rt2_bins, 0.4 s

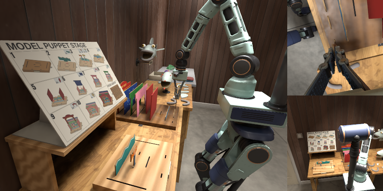R 339 -177 99, 2 -1 -100, 100 0 2, 3. Base. Camera 302 857 448, 25 -91 -33, -96 -27 3

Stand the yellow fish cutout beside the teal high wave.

0 129 131 151 128 128 128 255 128 128 128
